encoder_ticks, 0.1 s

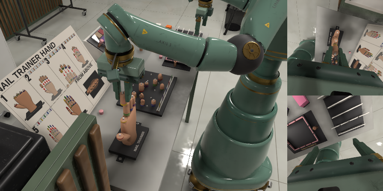R joints 6 -1 -9 100 48 -132 57, 366 -189 107, 0 0 -100, 0 -100 0, 110. L joints 9 51 20 81 96 -135 -50, 337 608 247, -1 -1 -100, 99 17 -1, 18. Torso joints 498. Base. Camera 46 1017 693, 36 -65 -67, -87 -49 1
2116,2038,1949,3189,2596,544,2698,110,2145,2633,2273,2967,3145,512,1479,18,498,0,0,2048

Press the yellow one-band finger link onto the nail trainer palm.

2116,2038,1948,3189,2596,544,2699,110,2141,2619,2281,2962,3114,533,1454,0,498,0,0,2048
